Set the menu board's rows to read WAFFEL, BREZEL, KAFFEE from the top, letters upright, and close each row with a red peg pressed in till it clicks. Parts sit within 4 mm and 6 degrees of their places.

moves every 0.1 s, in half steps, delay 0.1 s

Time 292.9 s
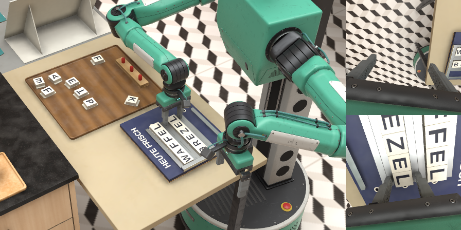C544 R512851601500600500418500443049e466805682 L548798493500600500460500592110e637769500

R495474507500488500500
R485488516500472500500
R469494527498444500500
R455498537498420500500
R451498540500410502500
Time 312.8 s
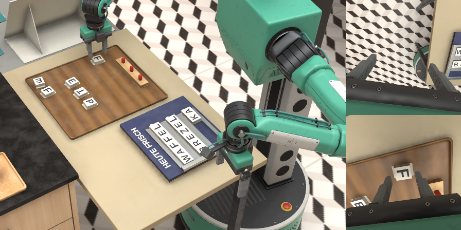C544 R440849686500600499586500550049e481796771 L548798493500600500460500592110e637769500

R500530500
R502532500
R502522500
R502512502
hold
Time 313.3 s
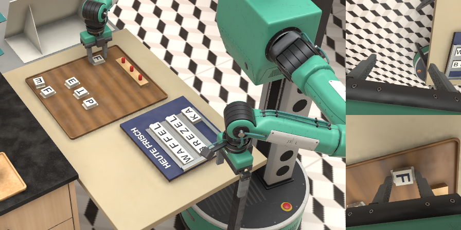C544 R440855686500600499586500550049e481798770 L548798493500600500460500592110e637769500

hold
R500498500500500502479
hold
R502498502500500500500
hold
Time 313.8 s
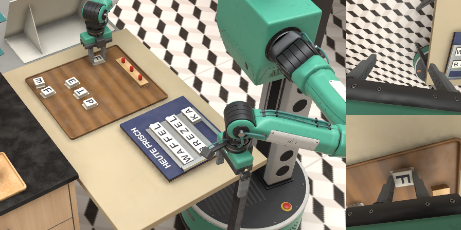C544 R440855686500600499586500550037e481798771 L548798493500600500460500592110e637769500

hold
hold
R502472500
R502446498500498500500
R513438492500486500500
R528448480500470500500e489480492
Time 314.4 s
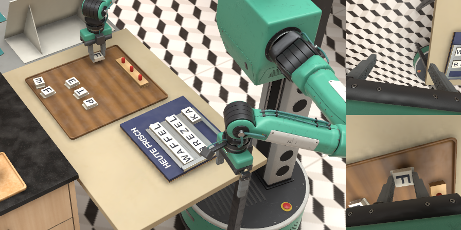C544 R440848686500600499586501552037e480796771 L548798493500600500460500592110e637769500

R552464458500440500500
R575480440500414500500
R587494431500402500500
R587498429498398500500
R587498431498400500500
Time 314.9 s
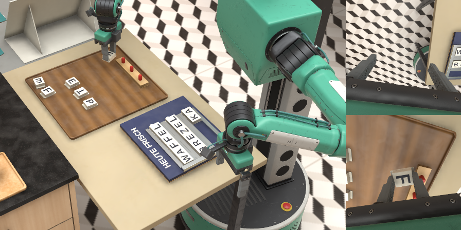C544 R457842672500600500534501594037e474796762 L548798493500600500460500592110e637769500

R586498433500400500500e466506436
R587498431500400500500
R587498431498400500500
R587500431498400500500
R587498431498400500500
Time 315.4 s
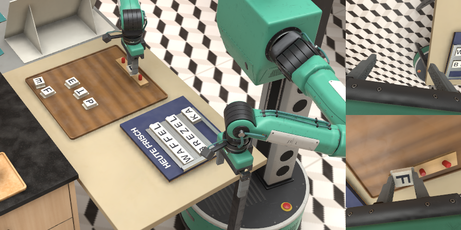C544 R480842653500600499445500583037e466798742 L548799493500600500460500592110e637769500

R586498433500400500500
R586498433500400500500e477500393
R587498431498400500500e484498388
R587498431498400498500e491498383
R586504433498400500500
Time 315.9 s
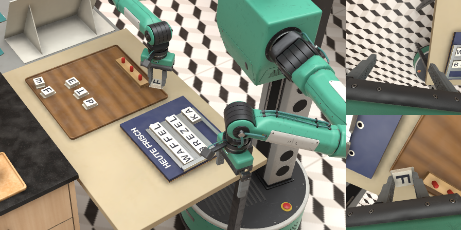C544 R503842634500600499400500506037e461799713 L548798493500600500460500592110e638769500

R582508437498404500500
R563522452498428500500
R539532470500454500500
R518524489500478500500
R504508499
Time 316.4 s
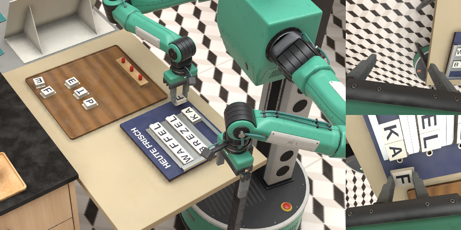C544 R519847621500600500418500443037e462801694 L548799493500600500460500592110e637769500

hold
hold
hold
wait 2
R499498504
hold
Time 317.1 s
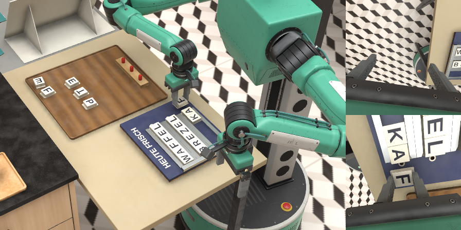C544 R519848621500600500418500443037e462801694 L548799493500600500460500592110e637769500

hold
hold
R502510502
R502520498498500500500
R505520497
R507512493
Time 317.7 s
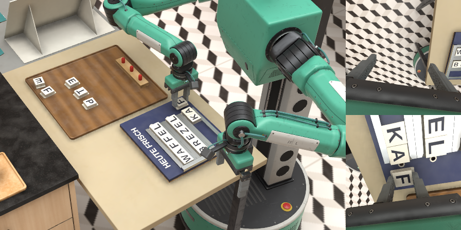C544 R519850620500600499418500443037e463803694 L548799493500600500460500592110e637769500

R515506484
R520500475
R526500468
R526500466
R520498475
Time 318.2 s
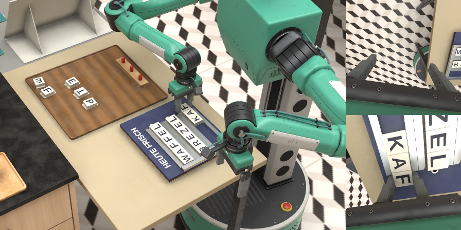C544 R523852614500600499418500443037e465804685 L548799493500600500460500592110e637769500

R513498484500500500512
hold
R502498498
hold
hold
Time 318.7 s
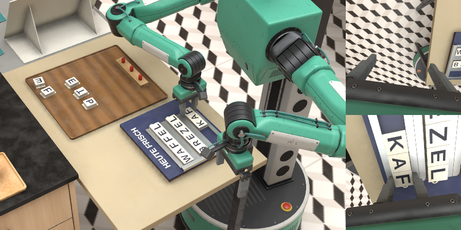C544 R526852611500600500418500443037e466805682 L548798493500600500460500592110e637769500

hold
hold
hold
R501484504
R497470504500502500500
R485472506500512500500
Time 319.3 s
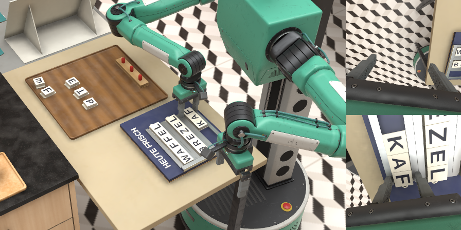C544 R526850611500600499418500443049e466803682 L548799493500600500460500592110e637769500

R464486510500526500500
R426494518500552500500
R394498525500574500500
R379500530500584500500
R379500530500584500500
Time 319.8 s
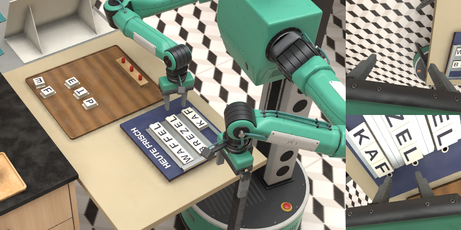C544 R508847614500600500401500483049e462802698 L548798493500600500460500592110e637769500

R380498528500584500500
R380498526500584502500
R378498528500584502500
R378500528500584500500
R380500528500584500500
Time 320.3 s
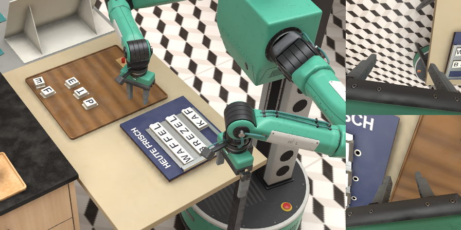C544 R475847622500600499418501558049e461802715 L548799493500600500460500592110e638769500

R380500528500584502500
R378498528500584502500
R380498528500584500500
R380498526500584500500
R380498528502584502500
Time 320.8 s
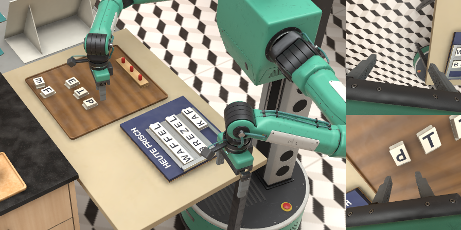C544 R442847629501600499483501599049e462801720 L548798493500600500460500592110e638769500

R378498528502584502500
R378498526500584502500
R378500526500584502500
R384500525500580502500
R413504520500560502500
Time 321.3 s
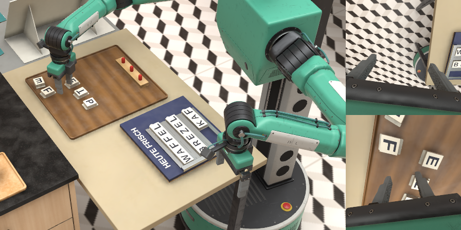C544 R409847636501600499558500582049e461799713 L548799493500600500460500592110e638769500

R447508513500538502500
R477506504500518502500
R494500501
hold
R502498502
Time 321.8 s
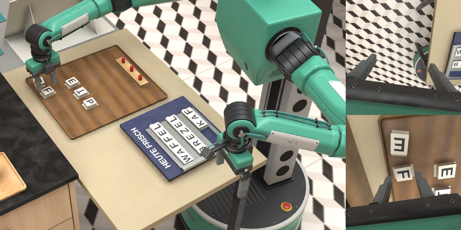C544 R399849638500600499576500564049e460798710 L548799493500600500460500592110e638769500

R502500502
R502514502
R502526500500502500500
R502528500
R502522502
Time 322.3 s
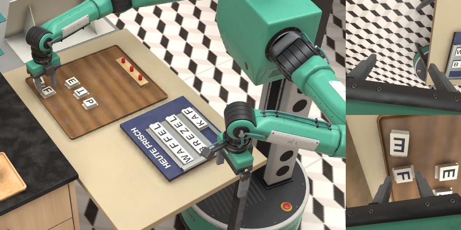C544 R399852638500600499577500564049e461800709 L548799493500600500460500592110e638769500

R502512502
hold
R502498502
R502498502500500500479
hold
